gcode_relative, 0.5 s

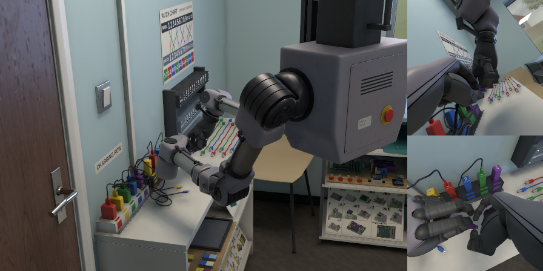R 668 -21 102, -34 52 -78, 91 -3 -42, 9, tips 15 29 108, 22 64 109, 5 44 74, -11 40 66, -27 38 60. L 674 -4 113, 48 -65 -59, -45 39 -80, 5, tips 21 -39 124, 21 -53 120, 5 -66 125, -11 -32 67, -26 -32 61. Base. Camera -715 990 785, 75 -57 -34, -62 -79 -3

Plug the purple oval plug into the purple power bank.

T1 G91 G1 X0.0 Y0.0 Z0.0 A0.0 B0.0 C0.0 S0.6
T1 M100 (thumb) 0.1 5.1 0.1
T1 M100 (index) -1.7 -8.7 0.0
T2 G91 G1 X0.0 Y0.0 Z0.0 A0.0 B0.0 C0.0 S0.0
